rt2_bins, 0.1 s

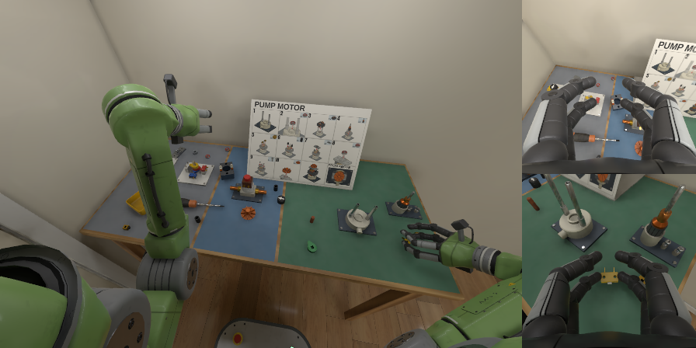R 441 -400 48, 60 48 -64, 63 -78 0, 17, tips 18 -17 147, 18 16 147, -18 21 148, -18 -20 148. L 550 262 314, 81 12 -57, 14 -99 0, 37, tips 18 26 147, 18 -27 147, -18 -27 147, -18 27 147. Base. Camera 110 10 626, 66 10 -74, 15 -99 0

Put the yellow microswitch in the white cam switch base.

0 128 128 129 128 128 128 219 128 128 128 128 128 128 128 128 128 128 129 128 128 128 128 128 128 128 181 128 128 128 128 128 128 128 128 128 128 128 128 128 128 128
